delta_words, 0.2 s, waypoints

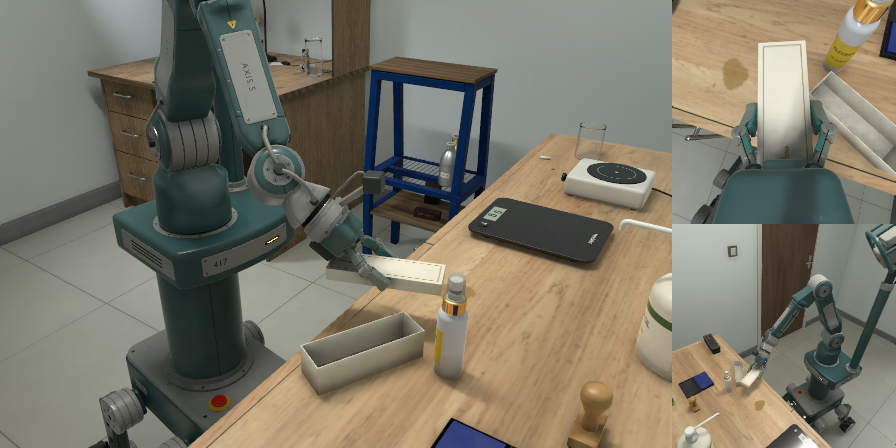R 68 416 672, 75 62 -21, -26 0 -96, 51. Camera 1355, 0 45 89, 100 1 0

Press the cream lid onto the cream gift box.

R left 20 up 1 near 8 ccw 10 close 4
